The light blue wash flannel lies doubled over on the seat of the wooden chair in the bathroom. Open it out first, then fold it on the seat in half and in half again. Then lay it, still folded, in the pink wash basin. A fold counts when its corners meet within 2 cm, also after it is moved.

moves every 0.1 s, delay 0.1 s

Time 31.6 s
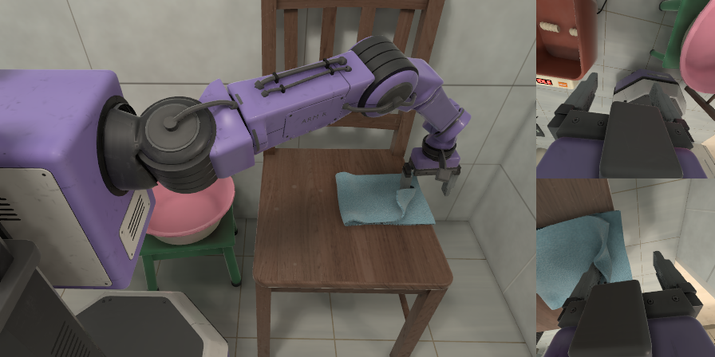C544 R598671413506600500600494502091e538569372 L357670419500600500600500499094e299561391

R479472501500500506500
R458483501500501504488
R444494501
R437499500500501501488
R434500498500502500500
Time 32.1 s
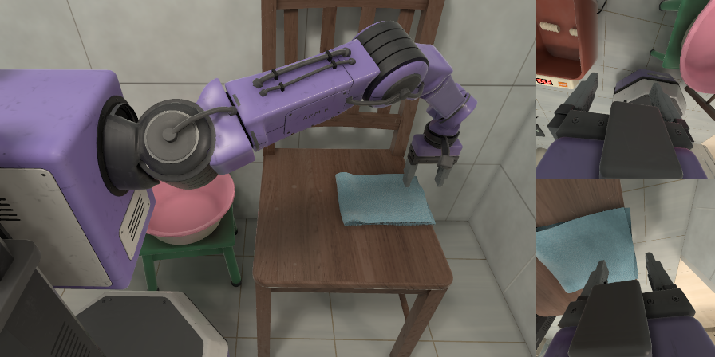C544 R590662414500600500600500501068e538560368 L357670419500600500600500499094e299561391

R434500498500502500494
R442500497
R453501498
R469501499
hold
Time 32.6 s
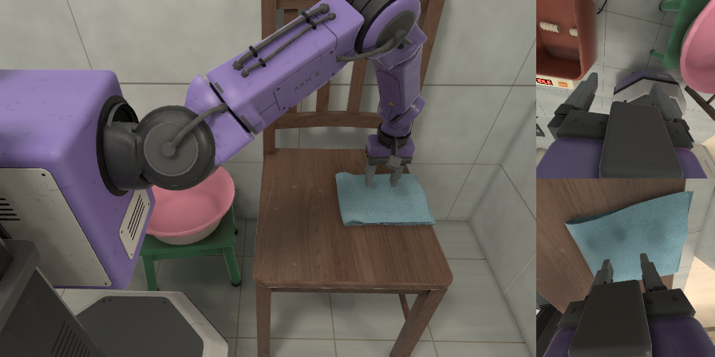C544 R565662413501600500600499499050e531544370 L357670419500600500600500499094e299561391

R493500500
hold
hold
R500500500
R501503500
R501512498500499500500
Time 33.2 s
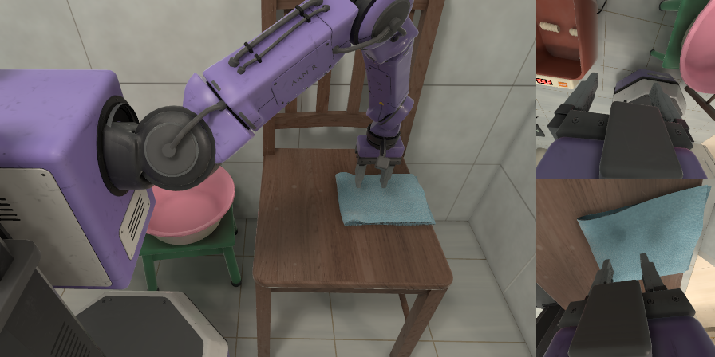C544 R561663413500600500600500499050e530542371 L357670419500600500600500499094e299561391

R501520496500498500500
R501525496
R501524497
R501521499
R496516499
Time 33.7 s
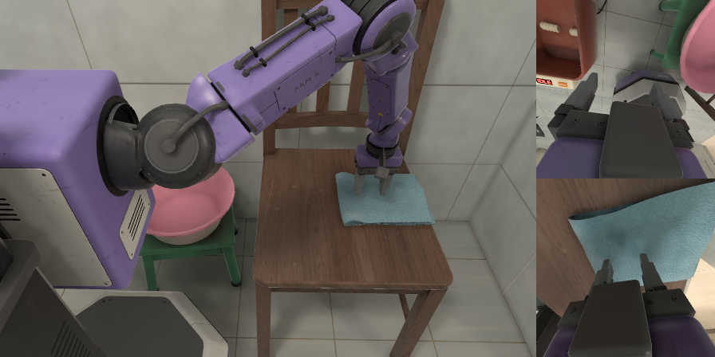C544 R561670412500600500600500501050e532547372 L357670419500600500600500499094e299561391

R487510501
R474504501
R459502501500501500500
R448502501
R442502501500501501500
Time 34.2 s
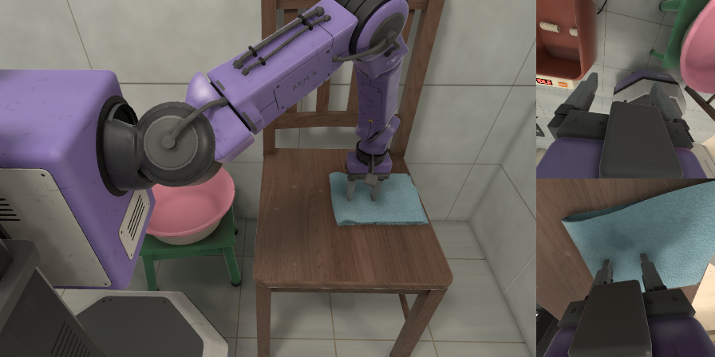C544 R555674412501600500600499501050e530547376 L357670419500600500600500499094e299561391

R439502501500501501500
R438502500500501501500
R438502500
R439501500500502501500
R439502500
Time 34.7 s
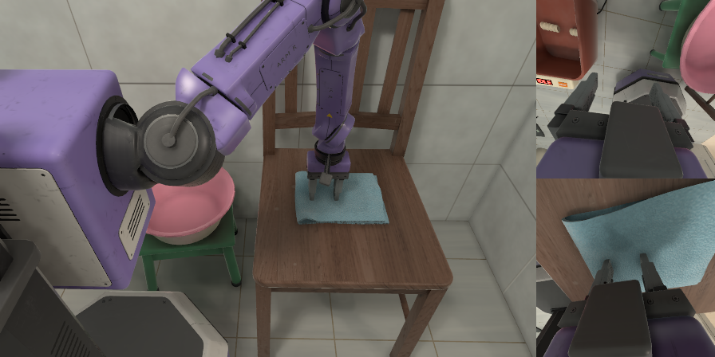C544 R531674413501600500600499499050e518540386 L357670419500600500600500499094e299561391

R439502500
R443502500499501501500
R451502500
R464498500499501501507
R477490499
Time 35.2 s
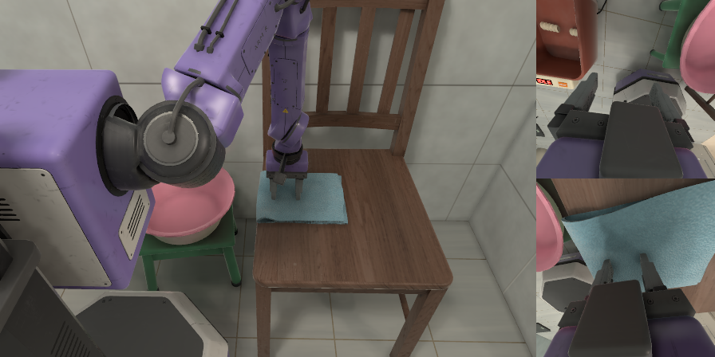C544 R508674413500600500600500497050e502537395 L357670419500600500600500499094e299561391

R488480500500500500513
R494471500
R497467500500500500506
R498469500
R499476500
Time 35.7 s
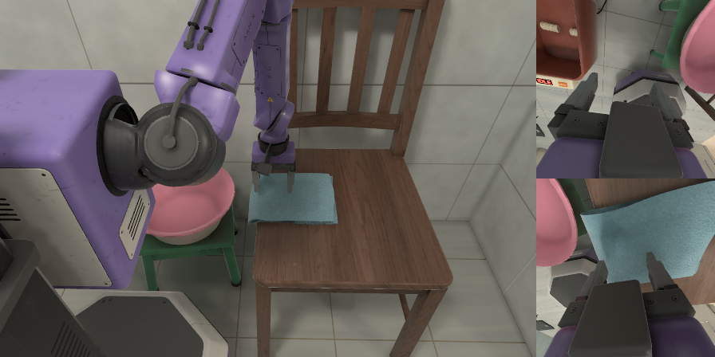C544 R501666413500600500600500497070e496530392 L357670419500600500600500499094e299561391

R499486500
hold
R500498500
hold
hold
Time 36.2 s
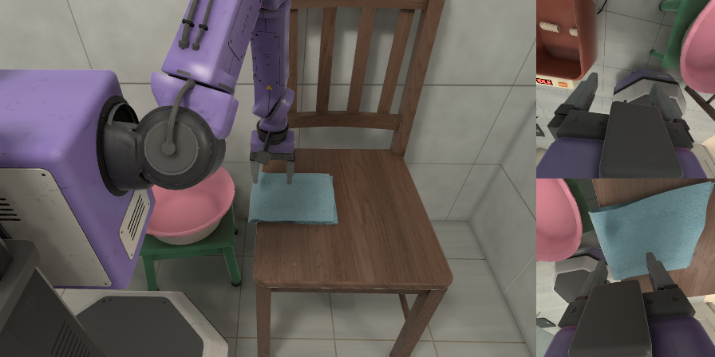C544 R501659413500600500600500497070e495525388 L357670419500600500600500499094e299561391

R494499500500500495504
R487498501500500490510
R479497501500500484500
R476496501500500482500
R482498500500500486500e435504507
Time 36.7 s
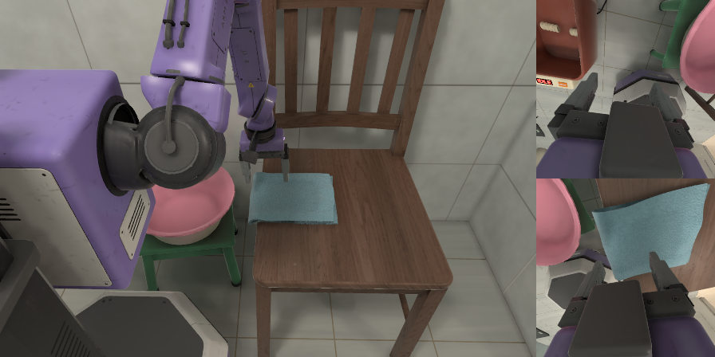C544 R497659413512599500599488497080e483524391 L357670419500600500600500499094e299561391

Re471502502
R497500500e501500500
Re514498499
Re518498499
Re521498499
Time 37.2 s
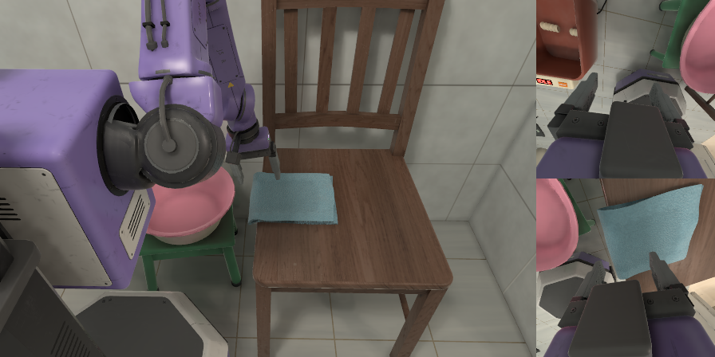C544 R493658413521598500598479497080e469524392 L357670419500600500600500499094e299561391

R500500500e523499498
R498500500500500498507e517499499
R490499501499499492500e483502501
R481497502499499485505e450506503
R475498502499499479500e430512502
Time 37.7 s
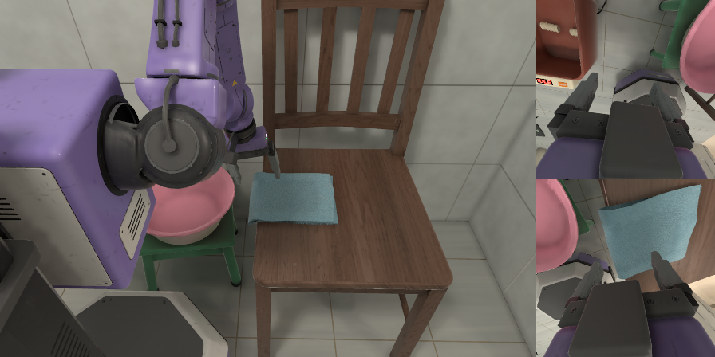C544 R492658414525597499597475497092e475524392 L357670419500600500600500499094e299561391

R476499501500500479500e437514501
R484500499500500485500e470511502
Re505504505
R497500500e532500508
Re545500509
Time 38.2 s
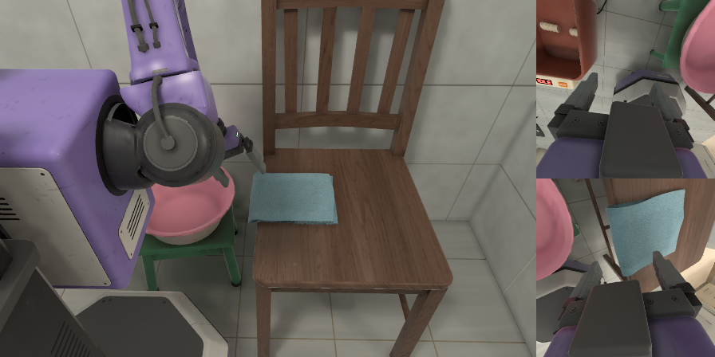C544 R484658414546589499589454498092e456528393 L357670419500600500600500499094e299561391

Re551503508
R500501500e554506507
Re556510506
Re557514504
R500501500500500499500e551517504
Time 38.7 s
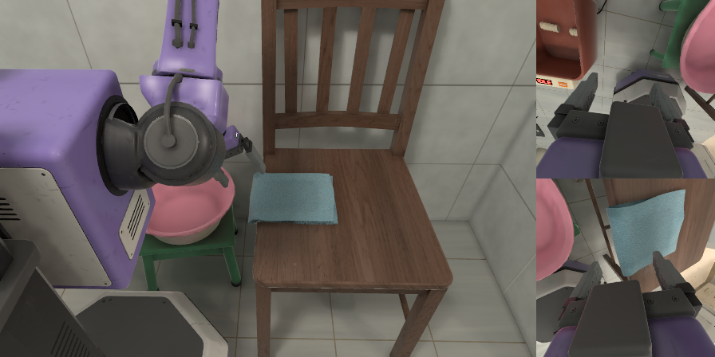C544 R484658414546589499589454498092e476529396 L357670419500600500600500499094e299561391

R497503501500500492500e517519511
R495508501500500485500
R493512501500500480500
R494515500500500478500
R494517500499500478500e444537520
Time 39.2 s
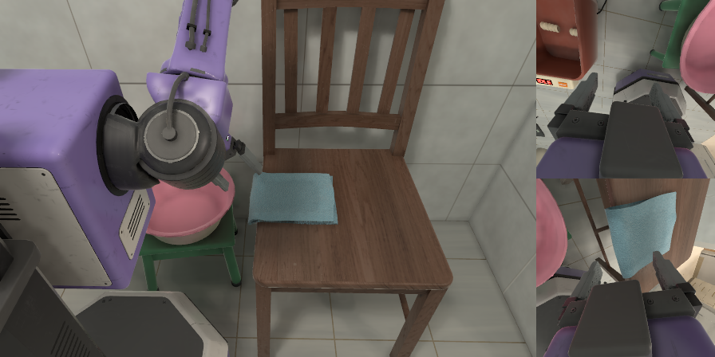C544 R483660414560580499580440498092e480537402 L357670419500600500600500499094e299561391

R496518500499500477500e451542517
R498519500499500478500e458546514
R503519499500499479500e468547511
R513520499500499483500e485544510
R522520499500499487500e496538508
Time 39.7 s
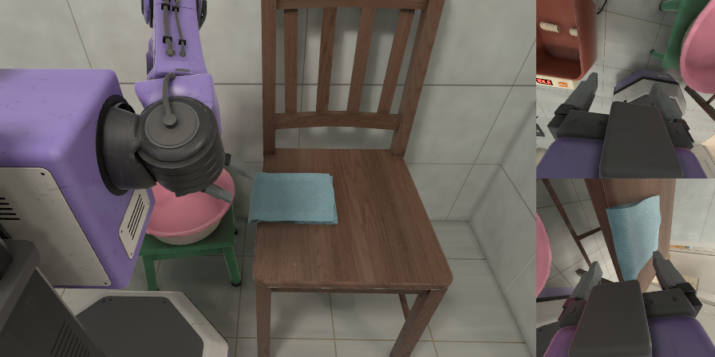C544 R483668414582557498557418499092e460554409 L357670419500600500600500499094e299561391

R527518499500500490500e501529506
R525514499500500493500e502522504
R517509499
hold
hold
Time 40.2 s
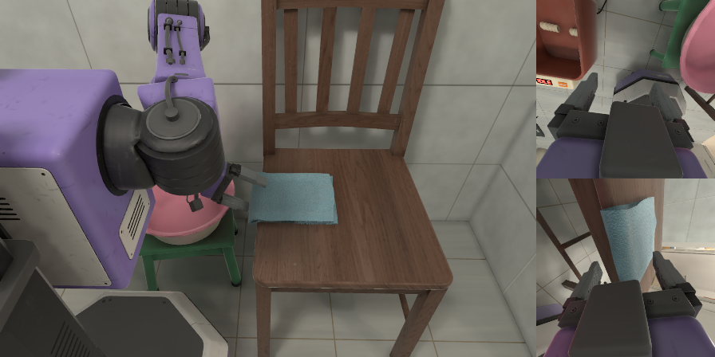C544 R492674414588547498547412499092e459566411 L357670419500600500600500499094e299561391

R501500500
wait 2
R500499500500500500460
R500499500500500500460
R499498500500500500460
R499498500500500500460
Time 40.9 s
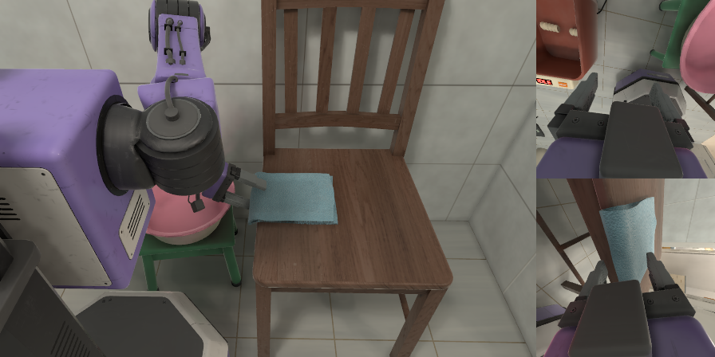C544 R492674414588547498547412499056e459566411 L357670419500600500600500499094e299561391

R499498500500500500460
R500498500500500500490
R500498500500500500495
R500498500500500500494
R500499500
